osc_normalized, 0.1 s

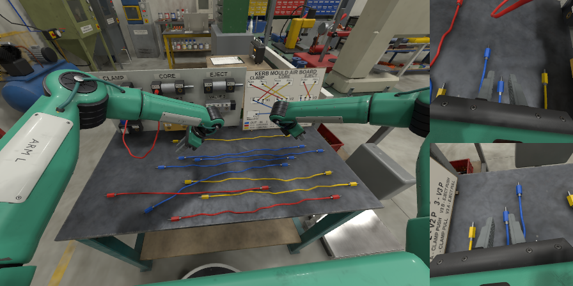R 642 -463 879, 7 -70 -71, -99 -11 1, 26. L 613 97 881, 2 70 -71, 100 -3 0, 26. Base. Head -6 44. Camera 138 -10 1364, 71 -7 -70, -10 -100 0

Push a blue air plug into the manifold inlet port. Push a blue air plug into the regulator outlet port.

[0.004, -0.060, -0.024, 0.008, 0.000, -0.038, 0.54, 0.019, -0.009, -0.026, 0.008, 0.006, 0.047, 0.54, 0.000, 0.000, 0.000, 0.000, 0.000]
